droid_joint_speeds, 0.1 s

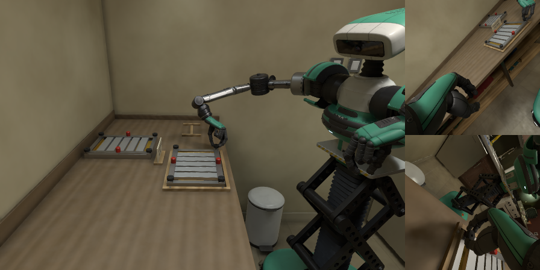R joints 80 59 -90 65 119 -103 -157, 441 -374 55, 12 28 -95, -92 39 0, 18, tips 16 28 124, 24 59 125, 5 63 125, -10 43 56, -22 42 51. L joints 70 115 -46 136 114 -62 -2, 327 309 285, -1 0 -100, -88 48 1, 16, tips 15 -31 125, 23 -61 126, 7 -62 126, -10 -40 66, -21 -39 59. Torso joints 303. Base. Camera 835 711 573, -26 -89 -38, -96 27 3

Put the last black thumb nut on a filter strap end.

[0.00, -0.04, 0.00, -0.08, -0.01, -0.03, -0.04, 0.96, 0.000, 0.000, 0.000, 0.000, 0.000, 0.000, 0.000, 0.000, 0.000, 0.000, 0.000, 0.000, 0.000, 0.000, 0.000, -0.01, -0.01, 0.01, -0.01, -0.01, 0.00, 0.01, 0.84, 0.000, 0.000, 0.000, 0.000, 0.000, 0.000, 0.000, 0.000, 0.000, 0.000, 0.000, 0.000, 0.000, 0.000, 0.000, 0.000, 0.000, 0.000, 0.00]
